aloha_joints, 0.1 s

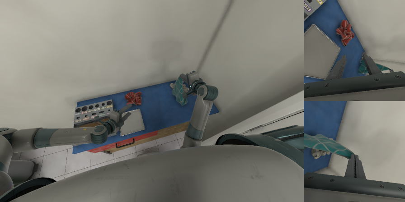R joints 3 -5 22 134 19 -77 55, 588 -322 1086, 89 3 -45, 43 26 87, 2. L joints 49 45 -108 128 -26 -54 -2, 480 67 954, 68 -53 -51, 42 -28 86, 59. Torso joints 899. Base. Head -12 58. Camera 121 -13 1610, 52 -11 -85, -21 -98 0
[0.859, 0.794, -1.879, 2.231, -0.453, -0.941, -0.027, 0.46, 0.050, -0.088, 0.382, 2.346, 0.323, -1.335, 0.962, 0.01, 0.899, 0.000, 0.000, 0.000, -0.210, 1.014]

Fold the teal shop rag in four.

[0.807, 0.748, -1.844, 2.133, -0.642, -0.804, 0.037, 0.46, 0.095, -0.141, 0.389, 2.373, 0.311, -1.318, 1.014, 0.02, 0.899, 0.000, 0.000, 0.000, -0.210, 1.014]
